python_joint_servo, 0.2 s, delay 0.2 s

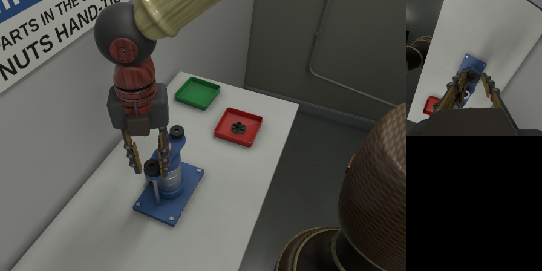R joints -40 25 25 74 0 55 -89, 535 435 174, 0 1 -100, 77 64 0, 38. Torso joints 261. Camera 229 692 670, 39 -56 -73, -82 -57 0
arm.servo_j([-0.707, 0.438, 0.444, 1.289, 0.008, 0.963, -1.560])
arm.gripper.move(0.038)
torso.move(0.261)

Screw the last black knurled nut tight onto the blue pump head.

arm.servo_j([-0.707, 0.429, 0.449, 1.297, 0.009, 0.952, -2.569])
